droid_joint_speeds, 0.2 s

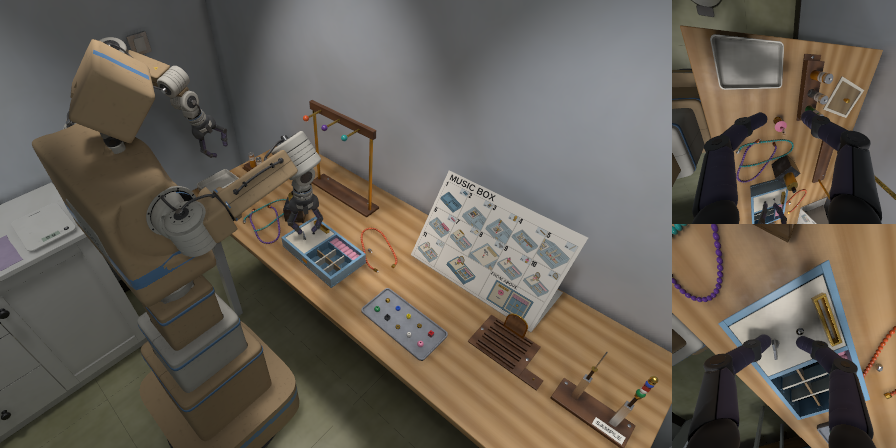R joints 103 6 -130 83 -52 17 -159, 428 -150 71, -1 0 -100, 84 -54 -1, 29, tips 0 -23 146, 0 22 147. L joints 122 44 -123 122 -66 -6 -10, 416 302 191, 32 1 -95, 94 9 32, 40, tips 0 29 146, 0 -28 146. Torso joints 528. Base. Camera -205 -981 1069, 49 54 -69, 71 -70 -4

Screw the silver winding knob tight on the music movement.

[0.02, 0.08, 0.04, 0.24, -0.01, -0.13, 0.11, 0.77, 0.000, 0.000, 0.000, 0.000, 0.000, 0.000, 0.00, 0.00, 0.00, 0.00, 0.00, 0.00, 0.00, 0.69, 0.000, 0.000, 0.000, 0.000, 0.000, 0.000, 0.000, 0.000, 0.000, 0.00]
